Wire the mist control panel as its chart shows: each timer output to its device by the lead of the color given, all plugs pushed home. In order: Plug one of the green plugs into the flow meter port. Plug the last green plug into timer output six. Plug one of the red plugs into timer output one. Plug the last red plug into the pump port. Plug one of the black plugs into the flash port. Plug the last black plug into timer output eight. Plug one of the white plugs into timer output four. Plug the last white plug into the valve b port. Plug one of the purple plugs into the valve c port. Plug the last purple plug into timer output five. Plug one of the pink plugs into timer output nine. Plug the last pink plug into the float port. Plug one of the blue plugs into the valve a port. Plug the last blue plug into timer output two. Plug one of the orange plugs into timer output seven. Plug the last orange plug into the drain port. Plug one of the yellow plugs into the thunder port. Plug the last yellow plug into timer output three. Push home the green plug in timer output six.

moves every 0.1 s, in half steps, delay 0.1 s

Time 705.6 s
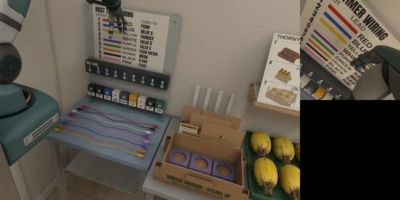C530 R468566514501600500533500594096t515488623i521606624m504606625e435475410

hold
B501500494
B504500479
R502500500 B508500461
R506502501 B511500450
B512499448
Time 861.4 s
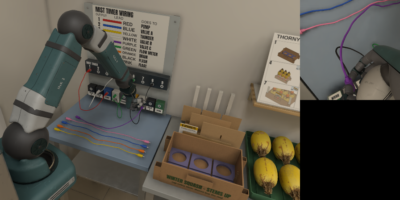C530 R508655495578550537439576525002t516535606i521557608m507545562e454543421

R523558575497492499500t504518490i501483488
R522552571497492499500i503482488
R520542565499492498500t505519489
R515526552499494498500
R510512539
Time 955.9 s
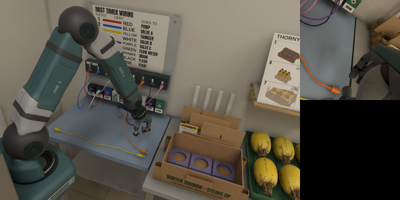C530 R505665447493598482564518574009t517530606i518564608m506543574e459533401

R506536457488468485500
R507538461488468485500
R508538469488468485500
R510536486489468487500
R510534503490470489500
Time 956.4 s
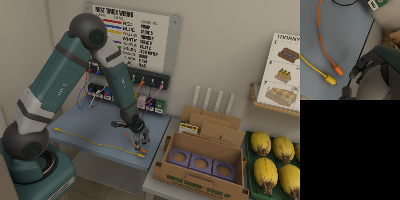C530 R508675438514595472542520588009t517530606i518564608m506543574e465538403

R509534520490470489500
R508532529492472490500
R508524527495478491500
R505514519496486495500
R502506510
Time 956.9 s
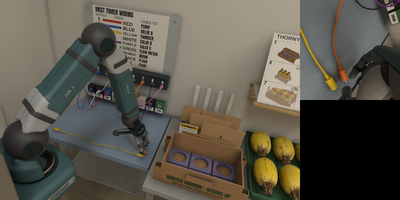C530 R511682443528591470524524594009t517530606i518564608m506543574e469544409

R499502503500498500500
hold
hold
R499500503501496496500
R499502504501490491500
R499502504500488489500
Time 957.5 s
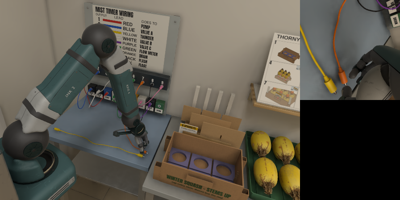C530 R511683445531590471520523595009t517530606i518564608m506543574e469545411

R499502504500488489500
R498504505500486489500
R498504505500486487500
R499504504502486487500
R499504504502488487500
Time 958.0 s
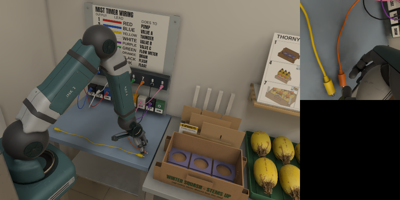C530 R511683446543587476511522597009t517530606i518564608m506543574e469546412

R498504505500488487500
R498504505500486487500
R499504504500488487500
R499504504500488487500
R499504504500488487500
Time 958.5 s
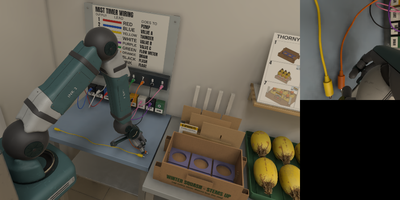C530 R512684448557580483501520598009t517530606i518564608m506543574e470548415

R499506503500488487500
R499512503500490489500
R499518504501494491500
R502518506504498494500
R503512508507500495500
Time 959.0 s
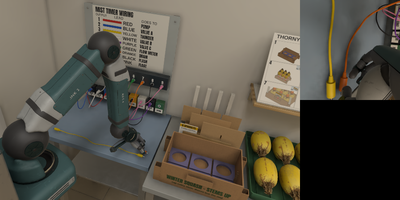C530 R512687449566574488494520598009t517530606i518564608m506543574e472553418

R503508509509502495500
R505504509511502494500
R505502507512504493500
R505502507513504495500
R505502507511504496500
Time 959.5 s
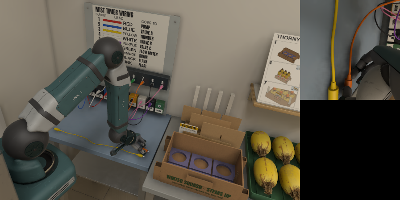C530 R513688451569572494498511599010t517529606i518564608m506543574e474557420

R502502506511504496500
R502502506513504495500
R501504504511504496500t501500500
hold
hold
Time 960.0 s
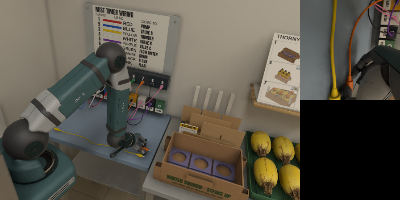C530 R514689453572570499501501600009t517529606i518564607m506543574e476561422

hold
Rt500505500i500495500
hold
hold
Ri501495500
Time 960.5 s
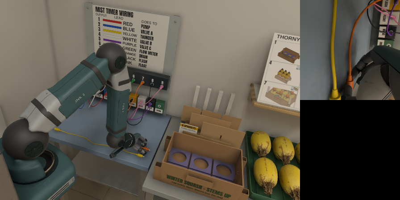C530 R514689453572570499502500600005t517533606i518561608m506543574e476561422

Rt501500499i501497499
Rt502507495i502491495m500500497
Rt502514491i503486491
Rt502516491i502486491m500500497
R500500500t502518490i503484491m500500497
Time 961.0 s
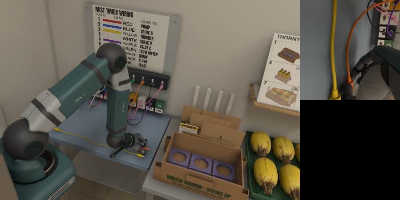C530 R514689453572570499502500600002t517534606i518558607m507543571e476561422

Rm500500497
Rm500500497
Rm500500497
hold
R501496497497498499500t503518490i502484490m500500497
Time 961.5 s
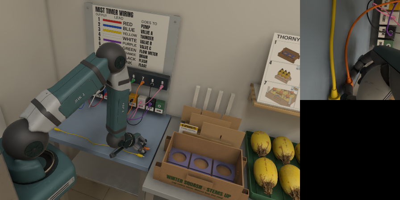C530 R514689453572570499502500600002t517534606i520558607m507544567e476561422

R500486494492496496500
R497472492489490493500t504516491i502485491m500501497
R496458489481486490500t503512493i502489493
R497452491479482489500t502508496i501492496m500501498
R497454499476480487500m500501499
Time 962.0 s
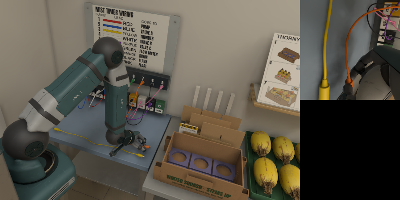C530 R513683451575566498495509599002t518534606i519558608m507544563e473555419

R500460511476478487500i500493496
R501464521477476489500
R503468526477476489500
R503470526479476489500
R503470526479476489500t502509495i502492496
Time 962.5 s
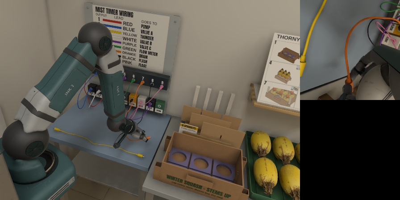C530 R514671456583555502475534590003t518534607i518558608m507545562e464543413

R503468526479474489500t501509495i501493496
R502468529479474489500i501492496
R502470529479474489500t501511494i501490495
R504468528479474489500t501513493i502489494
R503468526479474489500t502515491i503487492
